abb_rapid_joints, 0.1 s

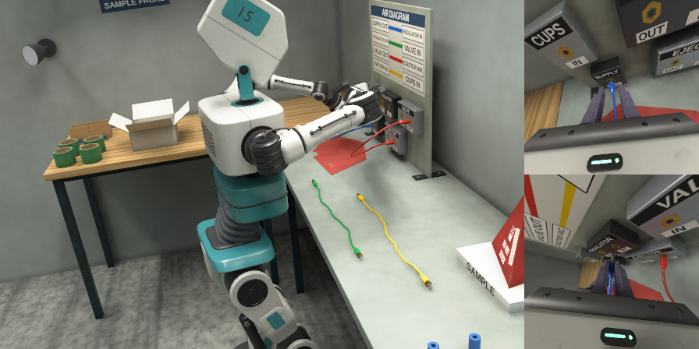R joints 101 -3 -104 72 -133 31 -40, 632 234 210, 66 62 -42, -9 -49 -87, 13. L joints 107 62 -120 92 58 -38 -145, 667 407 104, 75 6 -66, -15 -95 -26, 32. Torso joints 367. Base. Camera -302 -1452 795, 24 89 -39, 94 -31 -12
T_ROB_R: MoveAbsJ [101.0,-3.5,-103.8,71.7,-133.2,31.3,-40.0], vmax, fine, tool0;
T_ROB_R: g_MoveTo 13.3;
T_ROB_L: MoveAbsJ [107.1,62.1,-119.9,92.5,57.5,-38.2,-144.5], vmax, fine, tool0;
T_ROB_L: g_MoveTo 32.3;
Set_torso [366.8];
Set_base [0.0,0.0,0.0];

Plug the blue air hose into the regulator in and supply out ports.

T_ROB_R: MoveAbsJ [101.0,-3.5,-103.8,71.6,-133.0,31.3,-40.1], vmax, fine, tool0;
T_ROB_R: g_MoveTo 0.3;
T_ROB_L: MoveAbsJ [111.8,67.1,-121.7,99.8,56.7,-41.4,-144.0], vmax, fine, tool0;
